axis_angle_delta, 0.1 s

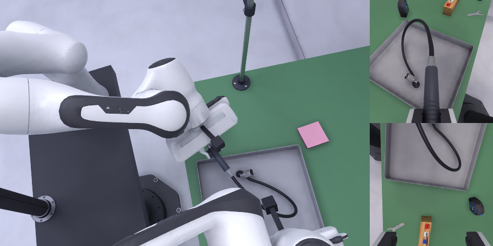R 497 -323 281, 7 7 -100, 100 2 7, 80. L 428 -41 201, 22 -64 -73, -94 -33 0, 18. Camera 367 -294 1008, 1 40 -91, 96 -27 -11

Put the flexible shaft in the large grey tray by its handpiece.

right position: 0.0 0.0 0.0; rotation: 0.28 0.93 0.25 0.1
left position: -0.1 -1.1 -5.2; rotation: 0.89 0.30 0.35 0.7; gripper: 0.0
